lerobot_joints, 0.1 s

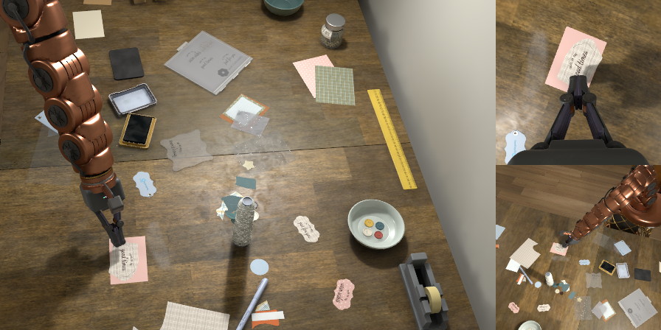R joints 47 14 -18 26 19 3 -149, 502 -418 34, 19 -47 -86, -92 -40 2, 0. Torso joints 536. Camera 553 -1121 1234, 16 58 -80, 98 -15 9
{"j1.pos": 47.2, "j2.pos": 13.6, "j3.pos": -17.7, "j4.pos": 26.1, "j5.pos": 18.7, "j6.pos": 2.9, "j7.pos": -149.1, "grip.pos": 0, "t1.pos": 535.9}

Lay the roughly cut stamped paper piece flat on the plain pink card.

{"j1.pos": 48.8, "j2.pos": 14.5, "j3.pos": -13.1, "j4.pos": 23.8, "j5.pos": 14.0, "j6.pos": 7.4, "j7.pos": -154.7, "grip.pos": 0, "t1.pos": 535.8}
